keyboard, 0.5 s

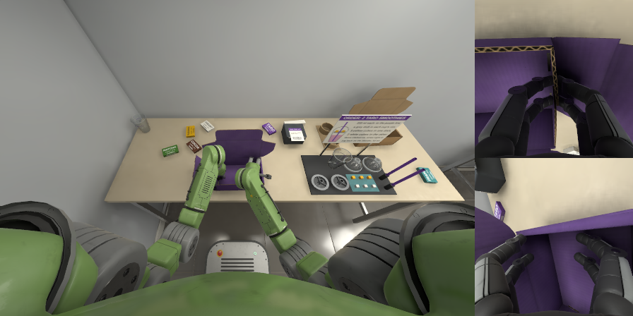R 89 733 408, 20 78 60, -15 63 -76, 78, tips 19 -51 147, 18 43 147, -18 43 147, -18 -43 147. L -108 757 384, -6 98 16, -100 -7 2, 0, tips 19 7 146, 18 -5 146, -18 -5 144, -18 7 146. Base. Head 0 57. Camera 788, 0 84 55, 100 0 0

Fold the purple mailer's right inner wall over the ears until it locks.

R> d3 f1 q3 x18 thumb -1 8 -4
